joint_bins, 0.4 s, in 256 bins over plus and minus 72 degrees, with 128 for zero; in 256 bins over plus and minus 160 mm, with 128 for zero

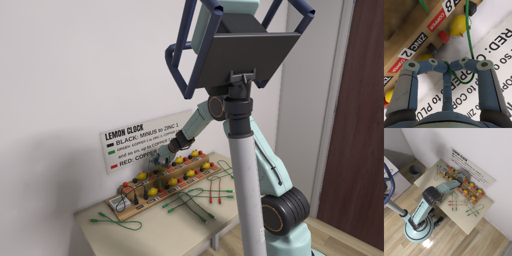R joints 5 24 99 86 22 -106, 652 33 130, 68 30 -66, 60 29 75, 7, tips 0 -11 130, 12 5 132, -11 4 132. Torso joints 195. Base. Camera -300 563 697, 72 -60 -34, -65 -76 -4

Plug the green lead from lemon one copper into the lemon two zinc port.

128 129 128 131 128 125 0 128 133 124 129 125 130 126 124 130 128 128 128 128
